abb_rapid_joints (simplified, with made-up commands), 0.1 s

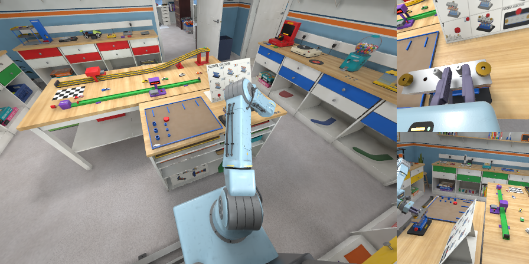R joints 22 60 -44 91 97 91 26, 619 -412 147, 93 6 -37, 7 -100 0, 21. Torso joints 471. Base. Camera 13 157 696, 62 -24 -75, -35 -93 0
MoveAbsJ [21.7,60.0,-44.3,90.9,97.4,90.7,26.4], v10, fine, tool0;
g_MoveTo 21.1;
Set_torso [471.0];
Set_base [0.0,0.0,0.0];

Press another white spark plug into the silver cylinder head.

MoveAbsJ [21.7,60.0,-44.3,90.8,97.3,90.7,26.5], v10, fine, tool0;
g_MoveTo 20.8;
Set_base [0.0,-0.1,0.0];
